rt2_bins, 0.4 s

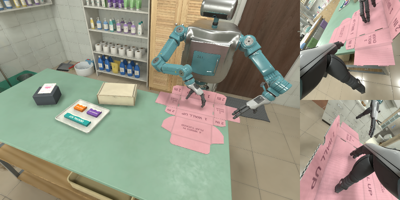R 504 12 805, 2 1 -100, 28 96 1, 96, tips 15 -12 123, 21 106 124, 4 106 126. L 539 318 836, -7 2 -100, -65 76 6, 96, tips 15 13 123, 27 -143 97, 4 -153 101. Base. Camera 1382 25 1465, -73 -28 -63, -38 92 3

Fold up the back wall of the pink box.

0 116 122 125 129 136 97 0 128 128 128 128 128 128 128 128 128 160 136 134 97 96 89 0 128 128 128 128 128 128 128 128 128 128 128 128
